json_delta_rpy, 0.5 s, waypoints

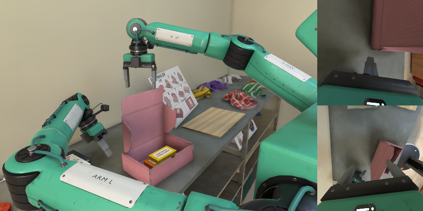R 704 -14 299, 4 -1 -100, -84 -55 -3, 97. L 684 163 79, -34 -31 -89, -94 5 34, 0. Base. Camera 19 463 501, 73 -60 -33, -65 -76 -4

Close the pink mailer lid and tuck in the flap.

{"right": {"position": {"x": -39.6, "y": -2.0, "z": -9.0}, "rotation": {"roll": 0.7, "pitch": -7.1, "yaw": 0.3}}, "left": {"position": {"x": 0.3, "y": -0.3, "z": -0.4}, "rotation": {"roll": 0.0, "pitch": 0.1, "yaw": 0.0}}, "base": {"forward": 0.0, "left": -0.1, "turn_left": 0.0}}
